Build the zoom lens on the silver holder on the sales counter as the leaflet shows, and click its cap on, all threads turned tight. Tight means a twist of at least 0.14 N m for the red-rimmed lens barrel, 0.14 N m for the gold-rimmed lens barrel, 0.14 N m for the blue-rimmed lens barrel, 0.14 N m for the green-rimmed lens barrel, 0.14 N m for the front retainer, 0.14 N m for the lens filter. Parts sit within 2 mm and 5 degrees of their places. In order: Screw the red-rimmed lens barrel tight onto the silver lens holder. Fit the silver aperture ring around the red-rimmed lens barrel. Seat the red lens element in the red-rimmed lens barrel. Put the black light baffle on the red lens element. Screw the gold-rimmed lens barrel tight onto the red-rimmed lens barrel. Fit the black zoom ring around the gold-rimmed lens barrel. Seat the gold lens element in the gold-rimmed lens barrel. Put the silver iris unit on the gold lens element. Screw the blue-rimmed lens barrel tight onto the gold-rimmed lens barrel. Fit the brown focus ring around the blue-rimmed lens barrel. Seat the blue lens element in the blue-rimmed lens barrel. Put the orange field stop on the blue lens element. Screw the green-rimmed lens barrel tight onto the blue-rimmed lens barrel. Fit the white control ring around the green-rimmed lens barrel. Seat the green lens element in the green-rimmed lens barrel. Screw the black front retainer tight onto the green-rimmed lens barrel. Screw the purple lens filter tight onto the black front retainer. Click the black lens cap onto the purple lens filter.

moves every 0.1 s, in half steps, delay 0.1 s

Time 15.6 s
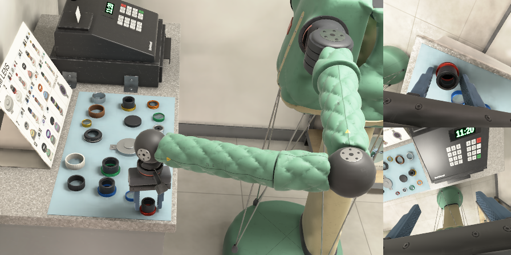C536 R490687740500600500504500600110e544657852 L497799555500600500402500483052e616722516

L501496502
hold
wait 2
L502494501500500500494
L501490502
L500482506
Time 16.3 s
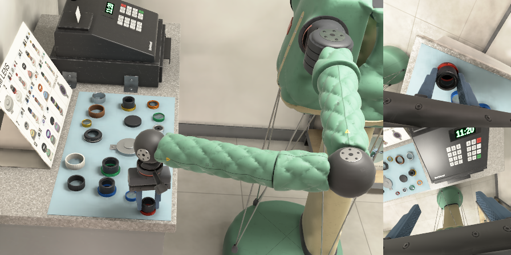C536 R490687740500600500504500600110e544657852 L497799555500600500402500483037e616722516

L496470526500498500500
L489460551500496500500
L480460580500494500500
L476468595500494500500
L472474606500494500500
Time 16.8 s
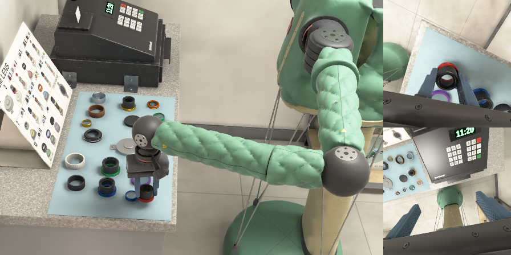C536 R490687740500600500504500600110e544657852 L494792564500600500402500480037e611722516

Re490502491 L473480605500494500500e414490516
L473484605e411488519
L473486605502496501500e407488524
L475492605502494501500e403490529
L472494606499494502500e403496529
